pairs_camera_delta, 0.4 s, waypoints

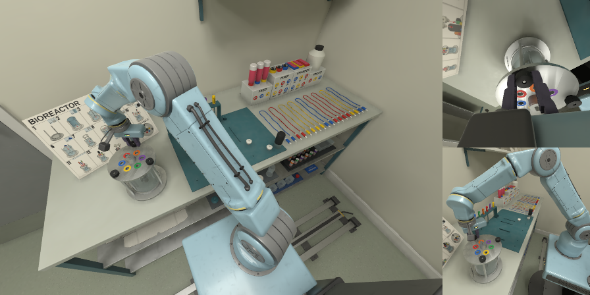R -358 -18 687, 0 63 78, 100 2 -1, 24. Base. Camera 711, 0 -63 -78

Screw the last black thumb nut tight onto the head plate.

position x=+1 y=-3 z=+2 rotation rx=-0.2 ry=+17.8 rz=+21.9 grip=-24 | base forward=+0 left=+0 turn_left=+0.0
